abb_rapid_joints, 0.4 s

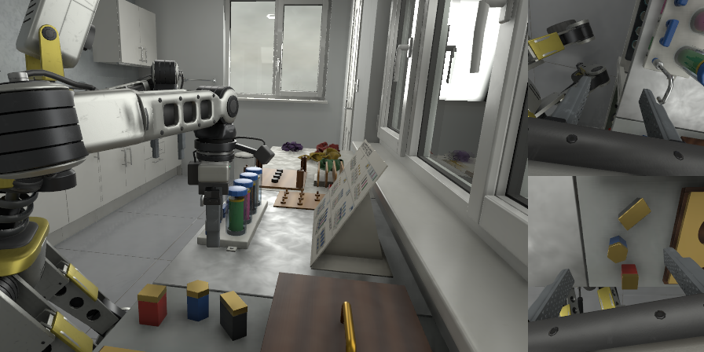R joints 130 81 -122 125 -81 92 -119, 330 -330 181, 0 0 -100, -30 -95 0, 110. L joints 103 28 -80 123 109 -97 157, 298 58 240, 1 0 -100, 86 -51 1, 60. Torso joints 327. Base. Camera 186 -909 420, 36 90 -24, 93 -37 3
T_ROB_R: MoveAbsJ [130.2,80.5,-122.4,125.4,-80.6,92.5,-119.5], vmax, fine, tool0;
T_ROB_R: g_MoveTo 110.0;
T_ROB_L: MoveAbsJ [103.5,27.9,-79.9,122.8,108.7,-96.8,156.7], vmax, fine, tool0;
T_ROB_L: g_MoveTo 60.2;
Set_torso [326.7];
Set_base [0.0,0.0,0.0];

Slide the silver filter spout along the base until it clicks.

Stop;
